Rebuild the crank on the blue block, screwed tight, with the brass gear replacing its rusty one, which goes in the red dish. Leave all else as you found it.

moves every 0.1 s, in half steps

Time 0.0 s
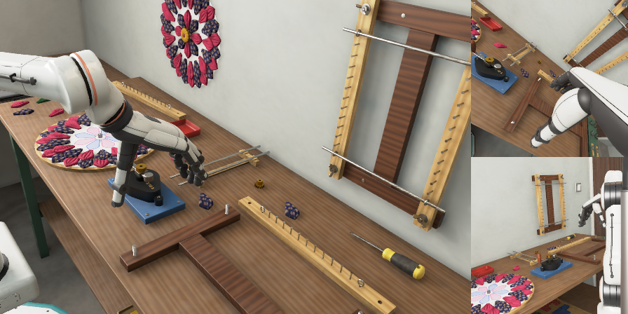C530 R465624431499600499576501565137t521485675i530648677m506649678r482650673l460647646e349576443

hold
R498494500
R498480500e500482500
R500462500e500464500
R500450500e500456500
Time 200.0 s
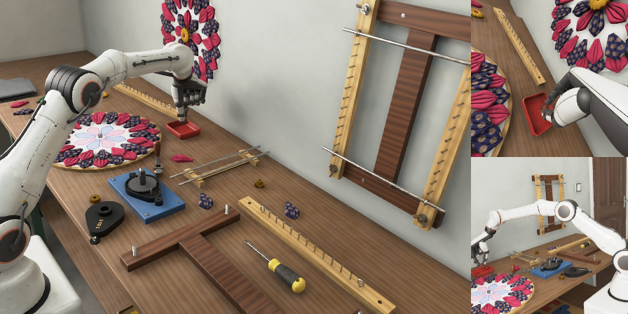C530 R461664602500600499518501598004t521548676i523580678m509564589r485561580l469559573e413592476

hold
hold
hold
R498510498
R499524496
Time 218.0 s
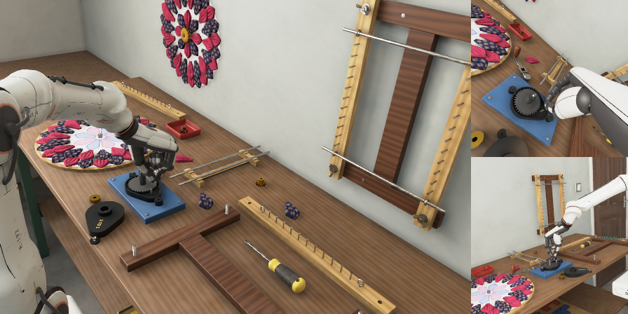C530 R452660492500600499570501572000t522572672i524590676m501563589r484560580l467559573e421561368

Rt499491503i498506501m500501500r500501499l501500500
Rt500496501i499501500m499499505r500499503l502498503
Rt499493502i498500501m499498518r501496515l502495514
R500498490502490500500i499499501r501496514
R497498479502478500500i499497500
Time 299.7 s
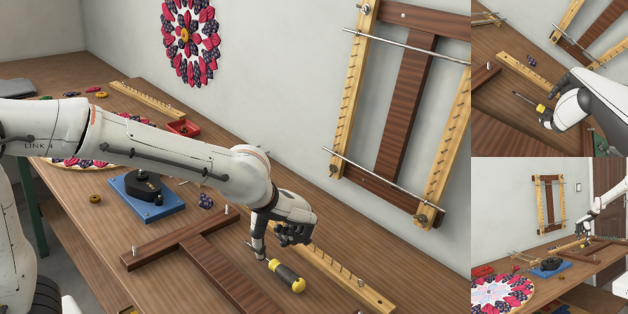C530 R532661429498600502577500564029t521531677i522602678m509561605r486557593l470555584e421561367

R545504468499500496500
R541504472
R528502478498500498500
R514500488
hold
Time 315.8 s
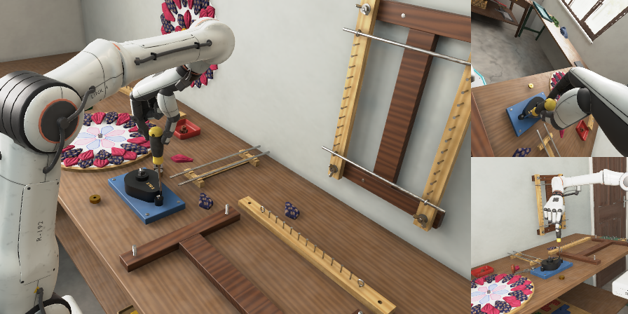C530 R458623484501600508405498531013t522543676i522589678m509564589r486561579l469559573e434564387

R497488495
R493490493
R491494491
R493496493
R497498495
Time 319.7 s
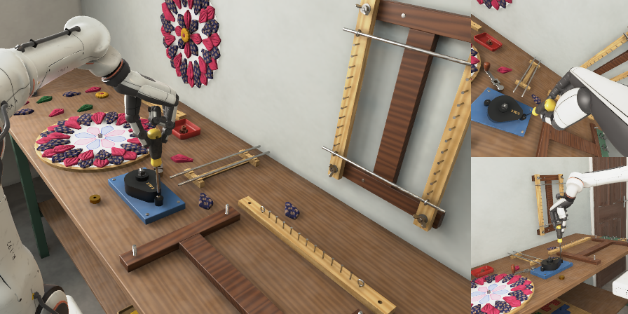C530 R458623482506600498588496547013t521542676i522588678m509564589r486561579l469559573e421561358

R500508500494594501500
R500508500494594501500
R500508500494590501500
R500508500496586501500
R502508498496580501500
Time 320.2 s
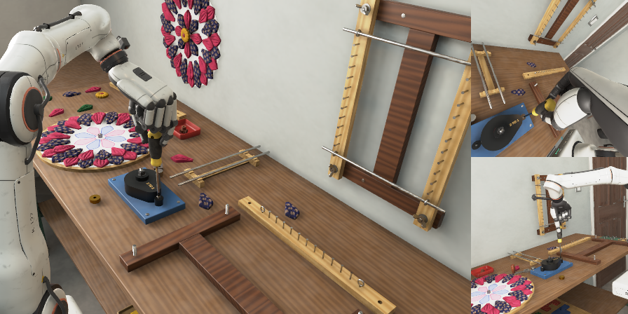C530 R458623482502600495594497465013t521542676i522588678m509564589r486561579l469559573e422563386

R502508498495554503500
R500508500495522503500
R500508498496506501500
hold
hold
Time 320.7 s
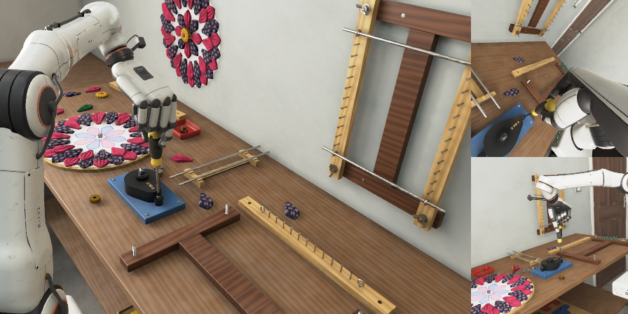C530 R458623483500600493586497449013t521542676i522588678m509564589r486561579l469559573e422566396

hold
R498502498500494502500
R499496496500488502500
R501490496500488500500
R500484498500488500500
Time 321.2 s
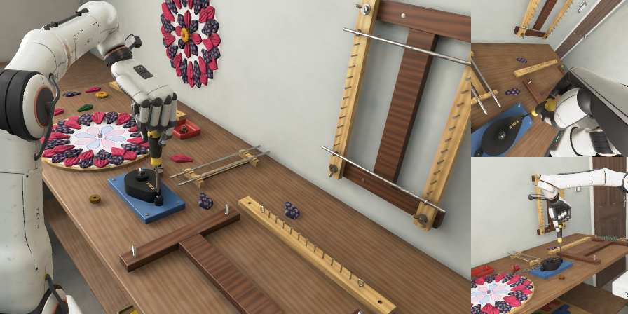C530 R458622482500600493590497456013t522542676i522588678m509564589r486561579l469559573e422565394

R500484498500480500500
R500488498500474500500
R500492498502484500500
R500496498502494500500
hold
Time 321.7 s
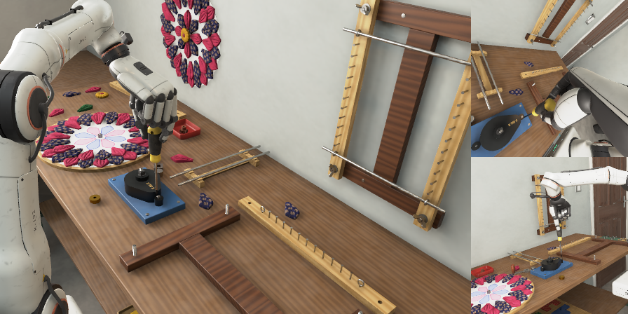C530 R458620483501600493595497469013t522542676i522588678m509564589r486561579l469559573e422564389

hold
hold
R504496501502466500500
R510492503502430500500
R506490499504414501500
R502494498504408501500
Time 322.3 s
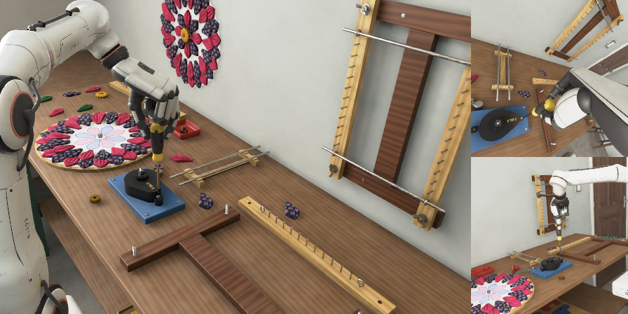C530 R459620483503600493599498510013t522542676i522588678m509564589r486561579l469559573e422561376

R498496498504406501500
R498496498504404501500
R499496496506414501500
R499494496508428501500
R499496496506436501500
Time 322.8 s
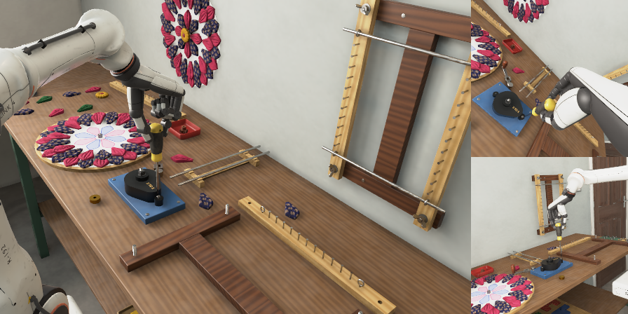C530 R459620483506600496565499576013t522542676i522588678m509564589r486561579l469559573e419562355

R500496498504452501500
R502496498504476501500
hold
hold
hold
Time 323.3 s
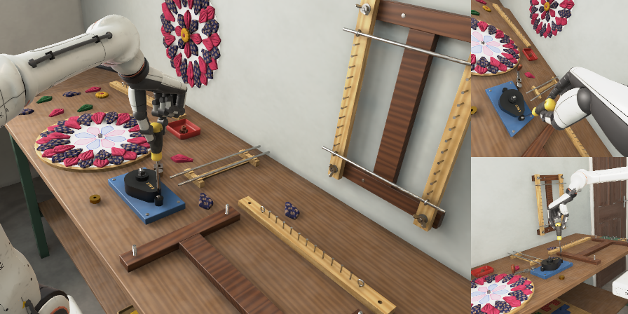C530 R458620483507600499541498591013t522542676i522588678m509564589r486561579l469559573e417562352

R500498498502500500500
hold
hold
hold
hold
R498500498500476500500
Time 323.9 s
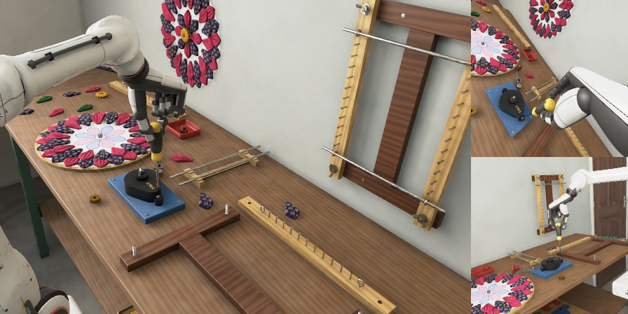C530 R458620483507600500539497592013t522542676i522588678m509564589r486561579l469559573e417562352

R498500500500454500500
R500498500500446500500
R500496500500446500500
R500498498502444500500
R500498498502442500500
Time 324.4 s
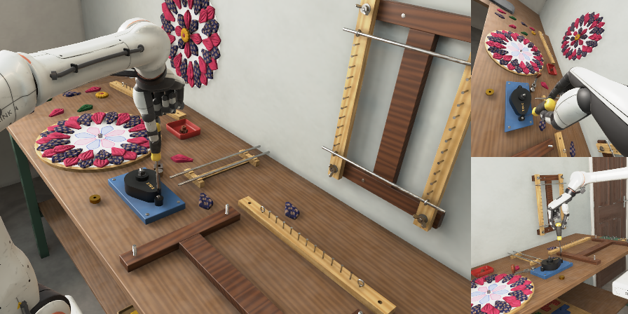C530 R457620483507600503489498599013t522542676i522588678m509564589r486561579l469559573e416562356

R500498498502442502500
R500500498502442502500
R500502498500436502500
R501502496500430502500
R503502496500426502500
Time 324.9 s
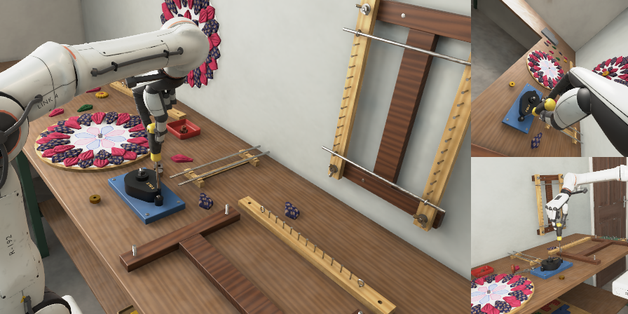C530 R457620483504600507434498575013t522542676i522588678m509564589r486561579l469559573e423561369

R501502496498420502500
R500504498498418502500
R500504498498440502500
R500502498498468502500
R498500498498486502500
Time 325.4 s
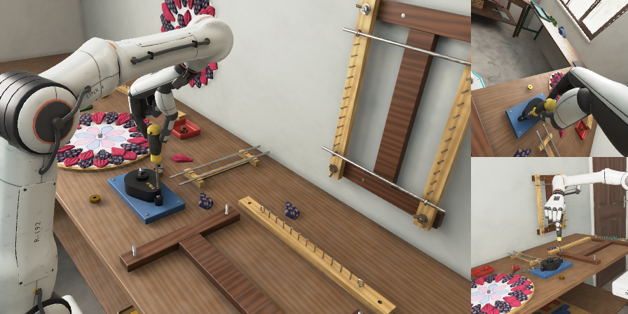C530 R457621483500600508405498532013t522542676i522588678m509564589r486561579l469559573e433564385

R500500498
hold
hold
R500500498498502500500
R500502498
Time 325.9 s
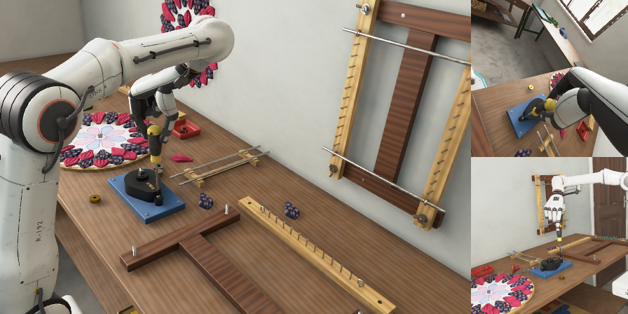C530 R457622483500600507405498532013t522542676i522588678m509564589r486561579l469559573e434564387

R498506498
R499506496
R501506496
R500506498500504500500
R500506498500534500500
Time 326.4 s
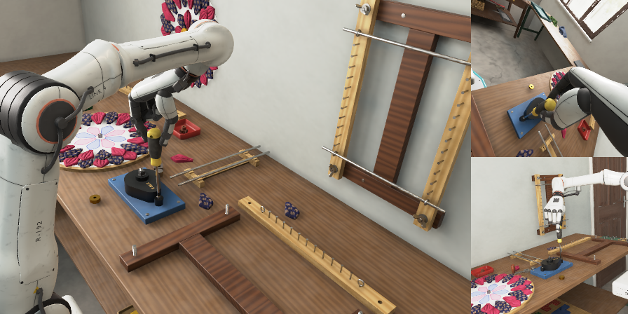C530 R457624483500600506406498533013t522542676i522588678m509564589r486561579l469559573e434564386

R500504498500568500500
R500504498500582500500
R500504500500580498500
R500504500502576498500
R500504498502570498500
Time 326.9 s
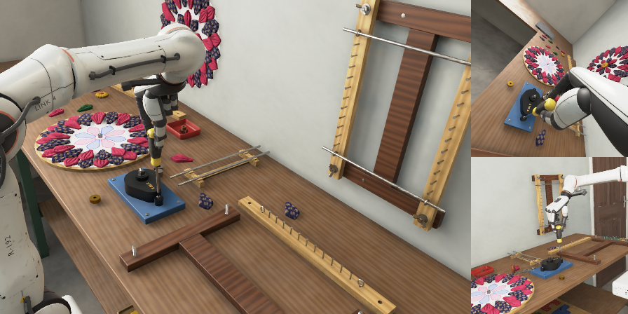C530 R457624484504600503453499588013t521542676i522588678m509564589r486561579l469559573e422561368

R502504498502564498500
R502504498500560498500
R500504498500556498500
R500504498500556498500t506537486i506465486
R502504498500554498500
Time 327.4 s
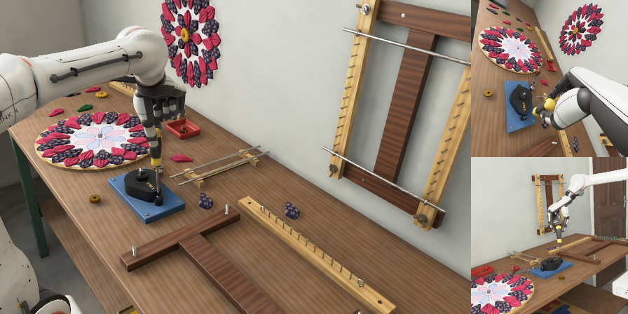C530 R458624484506600501506499600013t522542676i522588678m509564589r486561579l469559573e416562356

R502506498500554498500
R500506498498554500500
R500506500498554500500
R502506500498556498500
R502506498498560498500
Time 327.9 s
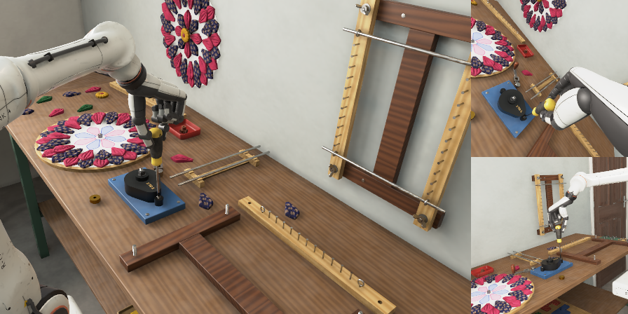C530 R458624484506600499555498583013t522542676i522588678m509564589r486561579l469559573e418562353

R502506498496562499500
R502506500496570499500
R502506500496584499500
R502506498496594499500
R504506499496596499500
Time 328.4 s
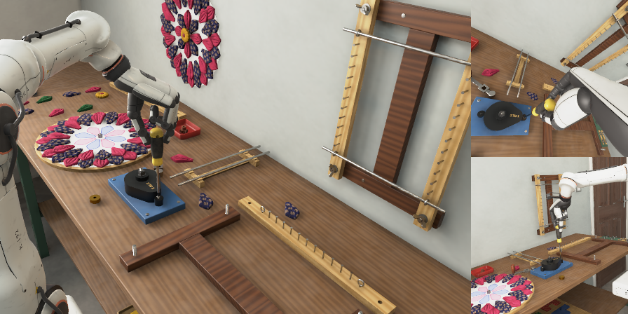C530 R459623483503600496597498523013t522542676i522588678m509564589r486561579l469559573e421561367

R502506498496596501500
R500506498494592501500
R500504498494588501500
R500506498496566501500
R502506498496536501500
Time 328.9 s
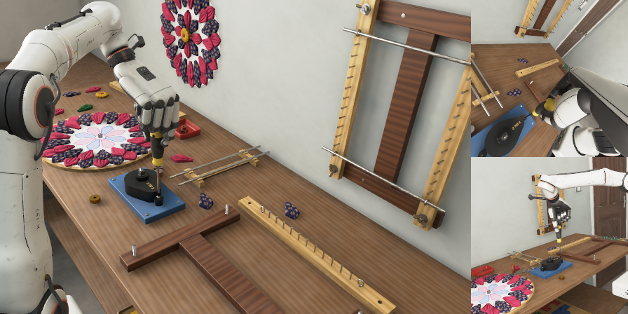C530 R459623483499600495587499452013t522542676i522588678m509564589r486561579l469559573e422565393

Rt504537486
hold
hold
R498500498500494500500
R498494498500490500500
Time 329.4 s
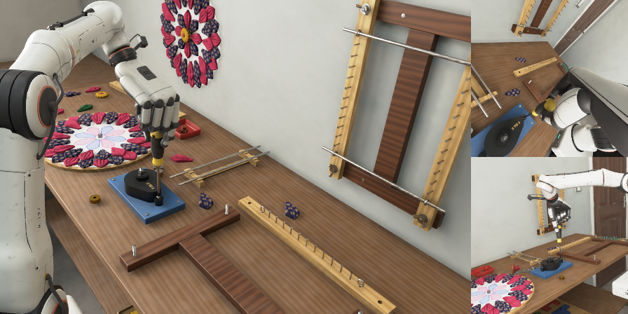C530 R459623483499600494588498452013t522542676i522588678m509564589r486561579l469559573e423566395

R500488498500488500500
R500482498500488500500
R500484498500480500500
R500488498502468500500
R500490498502446500500
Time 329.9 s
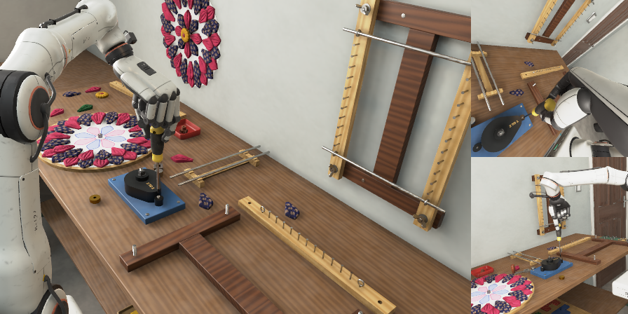C530 R459620483500600493596499473013t522542676i522588678m509564589r486561579l469559573e422564390

R498492498502424500500
R498494500502412500500
R498494500504408501500
R498496498506408501500
R496496497506408501500
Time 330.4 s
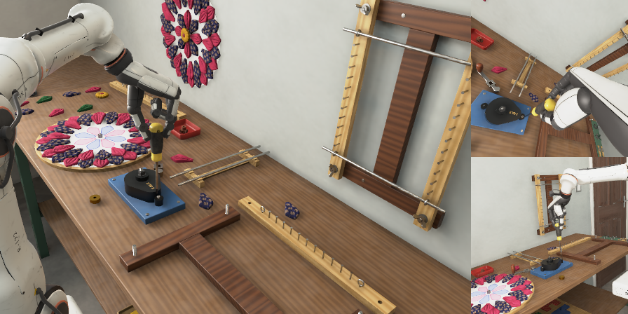C530 R459620484504600493585500553013t522542676i522588678m509564589r486561579l469559573e421561365

R496496497506416499500
R499496496506428499500
R499496496506438501500
R500496498506440503500
R500496498504442503500
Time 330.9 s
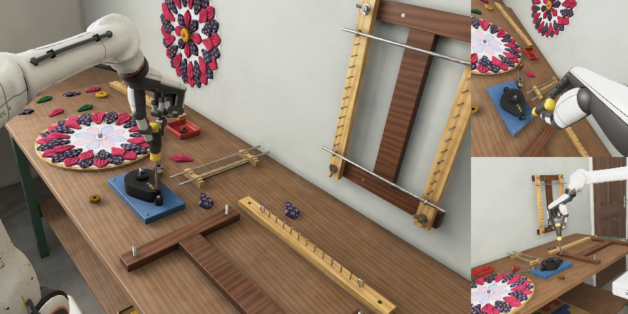C530 R458620484507600498540499592013t522542676i522588678m509564589r486561579l469559573e418562353

R501496496504446501500
R500496498504446501500
R500498498502444502500
R500498498502444502500
R500498498502442502500
